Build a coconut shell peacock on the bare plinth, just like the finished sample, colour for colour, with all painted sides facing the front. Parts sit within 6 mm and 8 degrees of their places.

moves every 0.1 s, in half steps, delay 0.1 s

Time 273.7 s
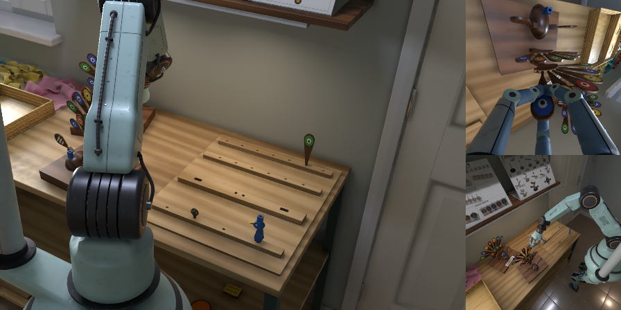C535 R423675557454582533466449579000t500494645i505503646m490505645e454567471

R497506503
R497504503
R497504501
R496506501
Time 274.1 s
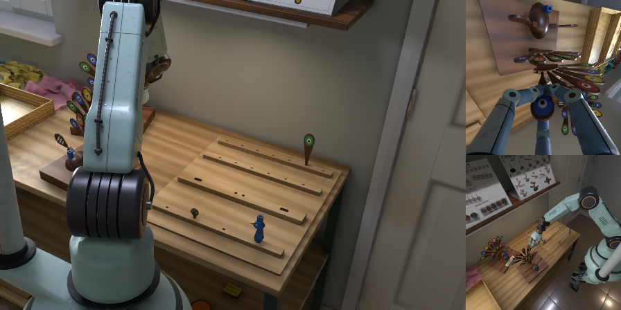C535 R423676558454582533466449579000t500494645i505503646m490505645e454568472

R496506501
R495506503
R495508503
R495508503
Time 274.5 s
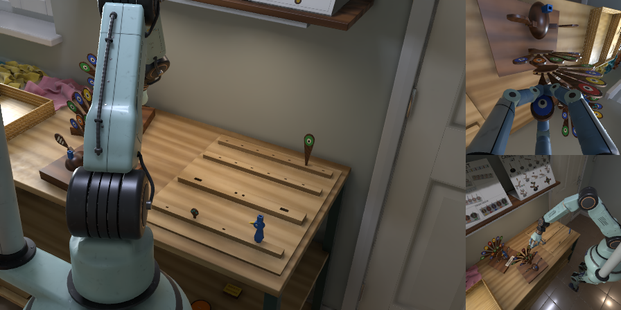C535 R422678558454582533466449579000t500494645i505503646m490505645e453569473

R495508503
R497508503
R497508503
hold
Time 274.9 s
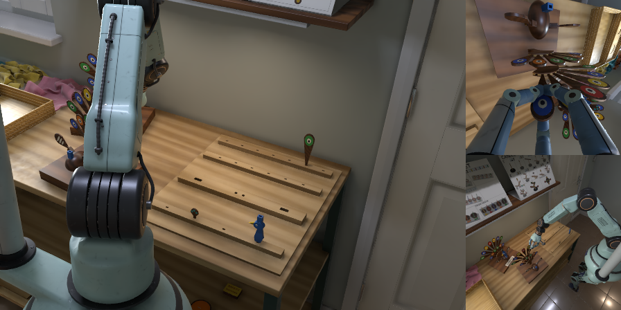C535 R421680559454582533466449579000t500494645i505503645m490505645e453570474

hold
R500500500
hold
hold
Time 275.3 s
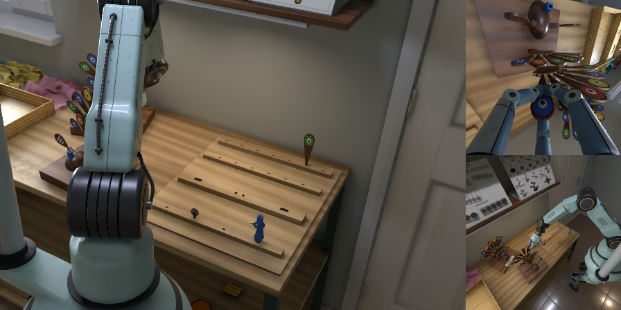C535 R421680559454582533466449579000t500494645i505503646m490505645e453570474

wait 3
Rt500516489i478488481m523488483
Rt500501496i494497492m508496493
Rt500483501i513508500m491506500
Rt500482502i520512502m484510502
Rt500478503i520513504m483511503
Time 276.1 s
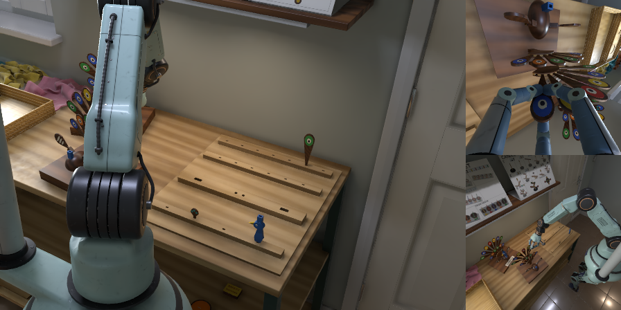C535 R421680559454582533466449579018t500482646i514507645m484509645e453570474

Rt500488501i513508502m489507502
Ri505503500m496502500
Rt500499500
hold
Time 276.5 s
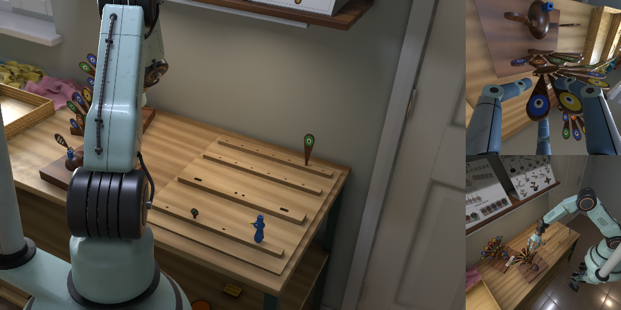C535 R421680559454582533466449579044t500470647i526515646m474515646e453570474

R501500498
hold
R503498497
R509494492
R522490484
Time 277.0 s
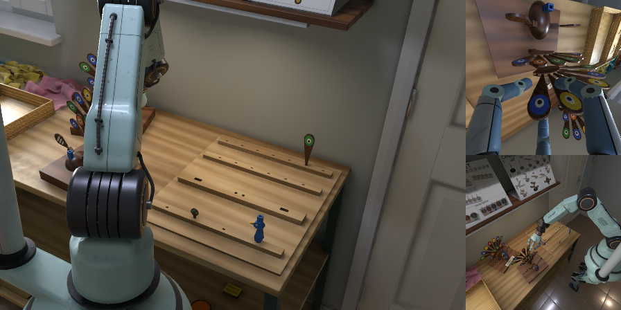C535 R421679558454582533466449579044t500470647i526515646m474515646e453570474

R535484478
R544480474
R554478469
R567476467
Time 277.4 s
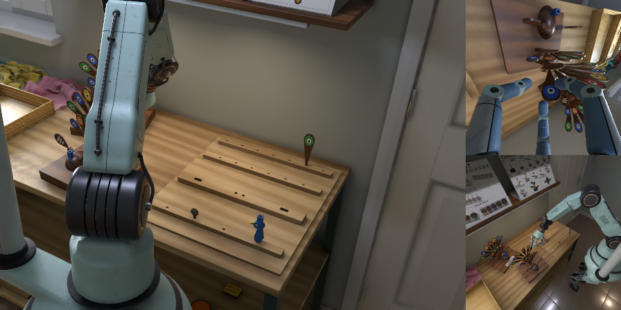C535 R431675552454582534466449579044t500470647i526515646m474515646e458565468

R582480474499500497500
R597490485500500494500
R604500496499500489500
R608504503498500487500
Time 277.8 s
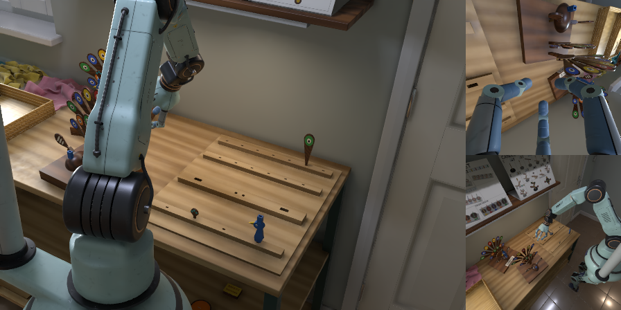C535 R451673549457584534464450579044t500470647i526515646m474515646e465563464

R608506510497500482500
R606508511498502480500
R605510513498502480500
R606510515497502478500
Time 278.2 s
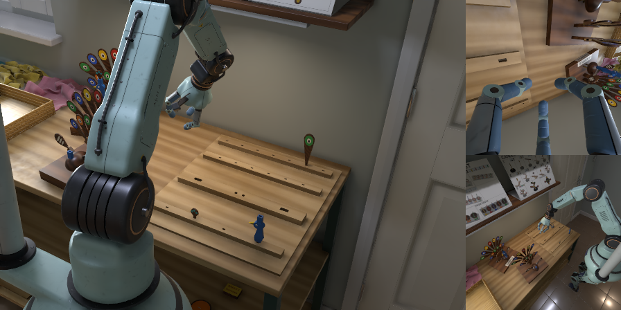C535 R475674551469589533458456580044t500470647i526515646m474515646e473566465

R605510515497500478500
R604510517499500479500
R605512519499502479500
R605512519499502479500
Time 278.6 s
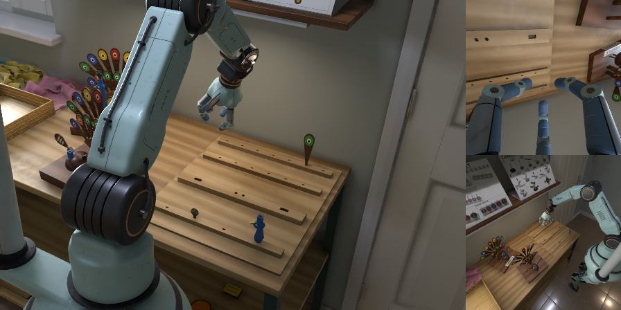C535 R499677554483594531453465581044t500470647i526515646m474515646e480571468

R605512519499502479500
R606510522499502479500
R605510521499502479500
R605512521499500479500
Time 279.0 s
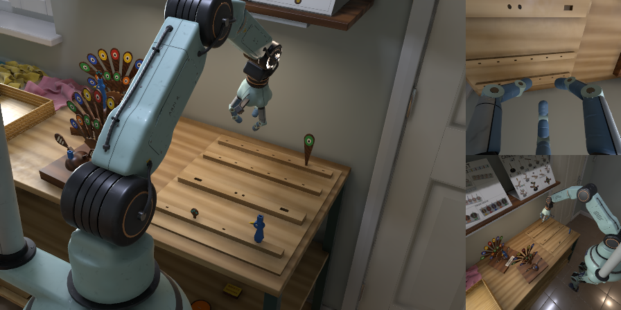C535 R520678558495595530449472582044t500470647i526515646m474515646e485577471

R605512521500500479500
R606512522500502481500
R605512521499502485500
R605514521500500487500
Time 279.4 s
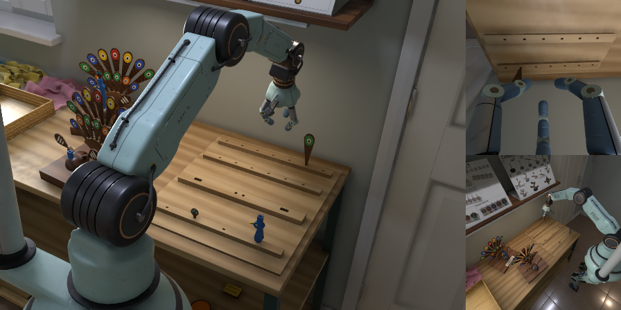C535 R543681562509596528446481582044t500470647i526515646m474515646e493587475

R591518519501500490500
R569524514
R545526510
R519524506
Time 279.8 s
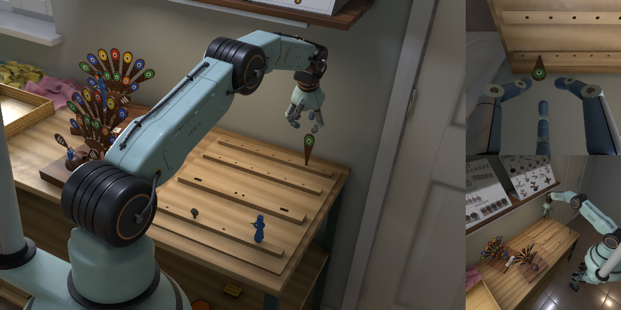C535 R562686565513595528445484582044t500470647i526515646m474515646e503607479

R505518504
R500510500501500498500
hold
hold
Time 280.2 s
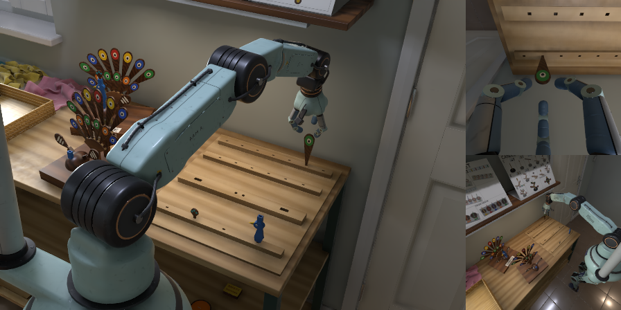C535 R563688565514595528445484582044t500470647i526515646m474515646e504609480

R500508500t500505500i496498500m504498500
R502518501
R502528501t500505500
R500534500501500498500t500505500i496498500m504498500
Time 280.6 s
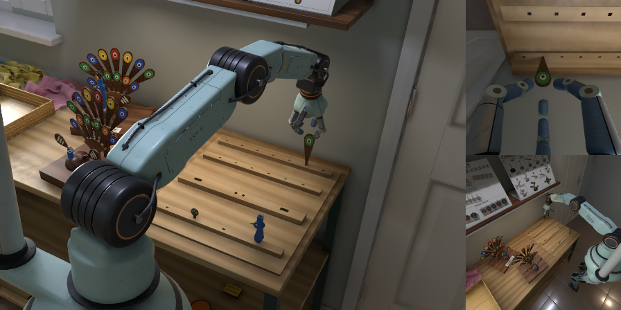C535 R563691565514595528445484582036t500475647i523513646m477513646e504610480

R500538500t500505500i496498500m504498500
R500536500t500505500i496498500
R500536500t500505500i496498500m504498500
R500536500t500505500i496498500m504498500
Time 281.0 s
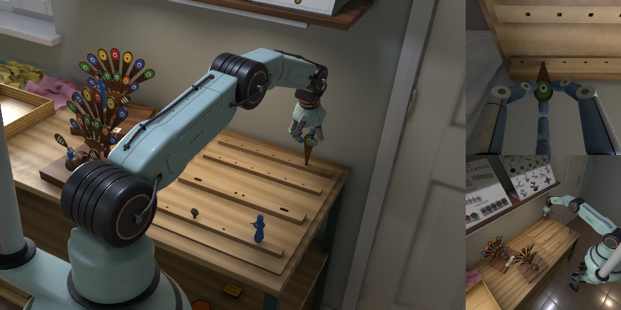C535 R563699565515595528445484582027t500480647i519511646m481511646e505613481

R500532500t500505500i496498500m504498500
R500524500t500505500i496497500m504498500
R500518500t500505500i496497500m504498500
R500510500t500505500i496497500m504497500
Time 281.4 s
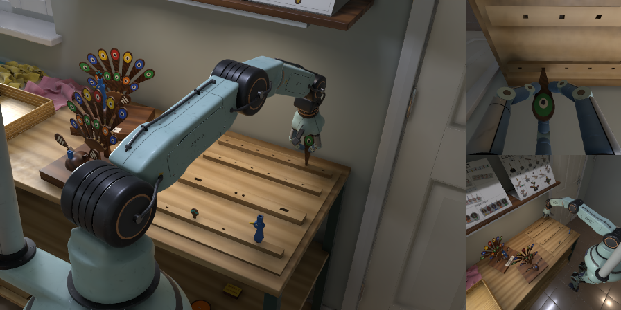C535 R563705565515595528445484582014t500487647i514508647m486509646e505618481

R500504500t500505500i496498500m504497500
Rt500505500i496498500m504497500
Ri496498500m500499500
Rt500500499i496497500
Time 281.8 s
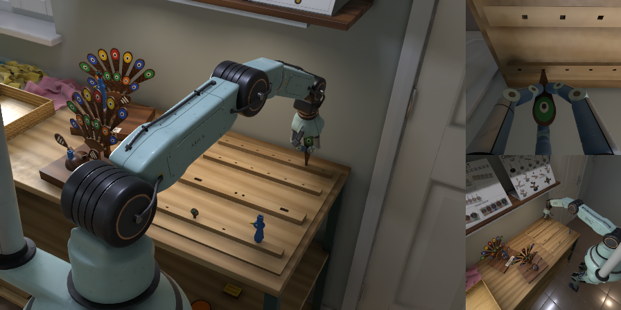C535 R563706565515595528445484582007t500492647i510506647m488507647e505618481

Ri495497500m500500499
Ri495497500
Rt500505498i494497497m507496497
Rt500514493i485492488m518490489
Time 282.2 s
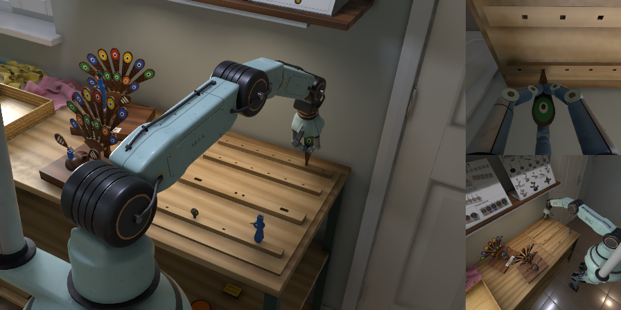C535 R563706565515595528445484582004t500491646i506503647m487507647e505618481

R500496500t500522487i476487479m527485481
R500492500t500522485i474485476m528484478
R500482500t500521486i474486478
R500474500
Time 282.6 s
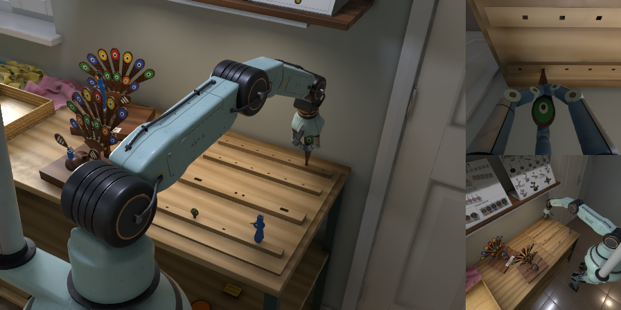C535 R563705565515595528445484582000t500495645i506503646m489506646e505618481

R500464500
R500462500
R500466500
R500476500
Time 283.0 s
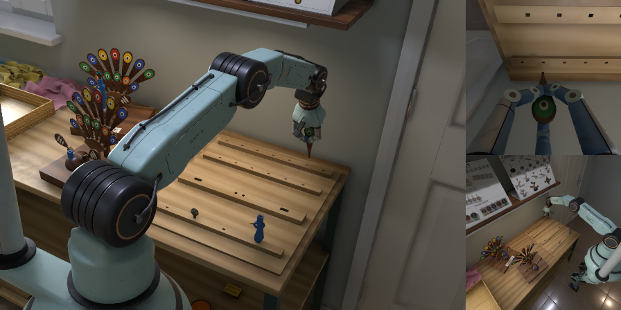C535 R563697565515595528445484582000t500495645i505503645m490506645e504613481

Rm526485480
R500496500
R500500500
hold
R500498500
